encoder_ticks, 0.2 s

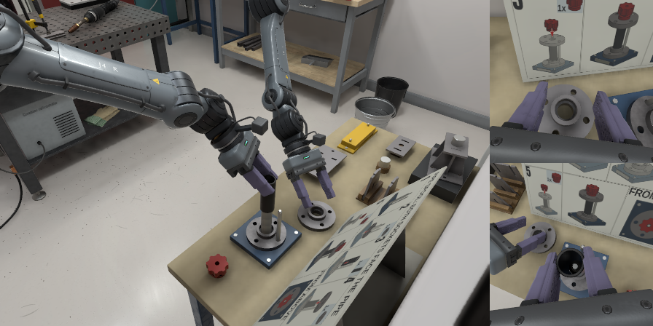R joints 62 21 -114 93 -13 -46 -77, 482 12 193, 56 29 -77, 48 -88 1, 33. L joints 22 28 -73 64 15 -14 -126, 535 156 71, 74 -27 -61, -34 -94 1, 62. Torso joints 678. Base. Camera 807 -398 689, -53 55 -64, 73 68 -1
2759,2292,753,3102,1900,1523,1170,33,2302,2371,1212,2780,2221,1894,620,62,678,0,0,2048

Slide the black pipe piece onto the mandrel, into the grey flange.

2745,2277,735,3066,1933,1537,1156,0,2301,2347,1207,2730,2233,1921,618,62,678,0,0,2048
